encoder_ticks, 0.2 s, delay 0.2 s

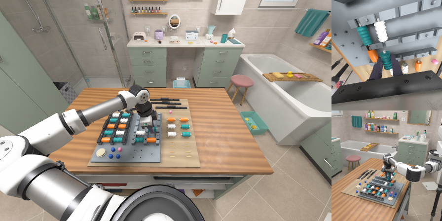R joints -66 97 90 122 78 80 43, 642 -4 80, -3 -16 -99, 99 -15 -1, 24. Torso joints 645. Base. Camera 251 -13 589, 71 -11 -70, -16 -99 0
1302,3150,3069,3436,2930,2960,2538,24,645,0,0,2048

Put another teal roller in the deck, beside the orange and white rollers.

1301,3141,3080,3430,2940,2955,2555,0,645,0,0,2048
